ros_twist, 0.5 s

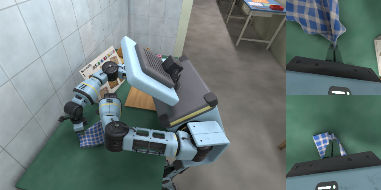R 604 -68 55, -1 1 -100, 14 -99 -1, 2. L 419 -161 47, 3 -16 -99, 15 -98 16, 2. Base. Camera 371 554 912, -15 -71 -68, -98 18 3

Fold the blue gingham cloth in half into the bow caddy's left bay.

right_twist: {linear: {x: 0.008, y: -0.048, z: -0.007}, angular: {x: 0.00, y: 0.00, z: 0.00}}
right_gripper: {position: 0.000}
left_twist: {linear: {x: 0.011, y: -0.065, z: 0.001}, angular: {x: -0.15, y: -0.03, z: 0.00}}
left_gripper: {position: 0.000}
cmd_vel: {linear: {x: 0.000, y: 0.000}, angular: {z: 0.000}}
